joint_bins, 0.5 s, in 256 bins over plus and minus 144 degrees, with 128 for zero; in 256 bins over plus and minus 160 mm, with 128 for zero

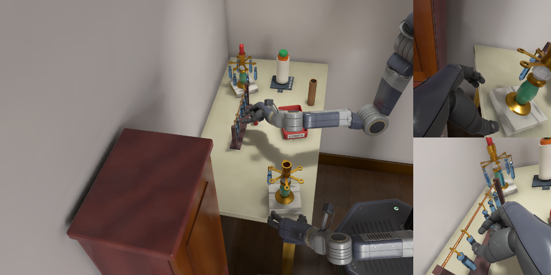R joints -21 25 17 74 -63 -64 135, 635 -289 106, 83 -15 -54, -17 -98 0, 9, tips 15 30 125, 15 64 126, 7 44 74, -10 40 66, -21 39 59. L joints 59 33 -65 75 85 -54 -9, 548 155 72, -4 -77 -64, -99 12 -9, 76, tips 15 -1 125, 24 -92 126, 6 -92 125, -10 -40 66, -21 -39 60. Torso joints 585. Base. Camera 724 829 1215, 5 -68 -73, -99 5 -11

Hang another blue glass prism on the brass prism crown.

130 131 128 121 126 131 131 23 128 128 128 128 128 128 128 128 128 128 128 128 128 128 128 128 128 128 128 128 128 128 202 128 128 128 128 128 128 128 128 128 128 128 128 128 128 128 128 128 128 128
